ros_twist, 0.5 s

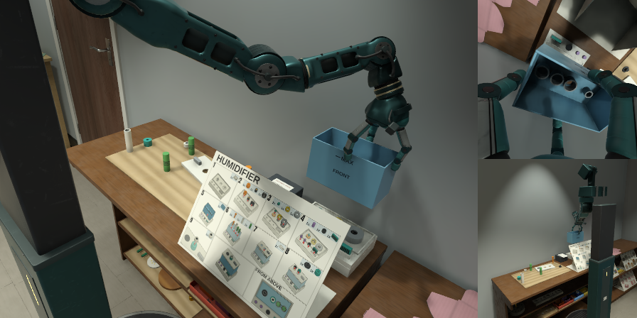R 541 -382 331, 0 8 -100, 2 100 8, 111, tips 0 -64 153, 55 32 153, -55 32 153. Base. Camera -241 -630 752, 64 56 -52, 68 -73 5

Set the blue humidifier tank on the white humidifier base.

twist: {linear: {x: 0.001, y: 0.001, z: -0.021}, angular: {x: 0.01, y: 0.00, z: 0.00}}
gripper: {position: 0.096}
thumb: {thumb_x: 0.000, thumb_y: 0.000, thumb_z: 0.000}
index: {index_x: 0.000, index_y: 0.000, index_z: 0.000}
middle: {middle_x: 0.000, middle_y: 0.000, middle_z: 0.000}
cmd_vel: {linear: {x: 0.000, y: 0.000}, angular: {z: 0.000}}
